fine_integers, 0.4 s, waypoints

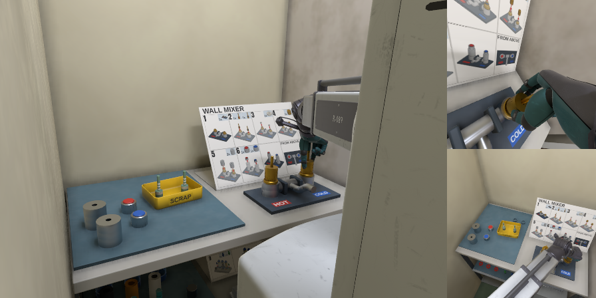R 651 -315 99, 1 1 -100, 55 -84 0, 31, tips 15 24 122, 25 69 123, 6 71 123, -8 29 65, -17 31 56. Base. Camera -147 353 433, 88 -39 -28, -40 -92 2
65093,-31500,9859,-30073,-8961,-175,3072,1515,2412,12150,2501,6878,12298,588,7089,12276,-813,2870,6458,-1679,3086,5613,0,0,0

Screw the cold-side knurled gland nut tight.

65082,-31509,9753,-31367,-1589,-54,1571,2164,6415,10146,2095,4526,11591,525,4804,11285,-830,2924,6262,-1637,3079,5688,1,2,1
